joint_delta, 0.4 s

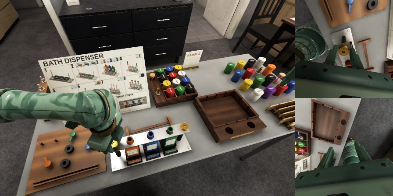R joints 132 78 -114 109 -121 119 -145, 415 -424 310, 1 1 -100, -71 -71 -1, 59. L joints 76 37 -89 131 106 -114 -155, 326 115 135, 0 0 -100, 96 -28 0, 35. Torso joints 311. Base. Head 0 51. Camera 153 0 591, 63 0 -78, 0 -100 0

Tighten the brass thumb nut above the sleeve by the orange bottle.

L538500462499488547895500 B500500500
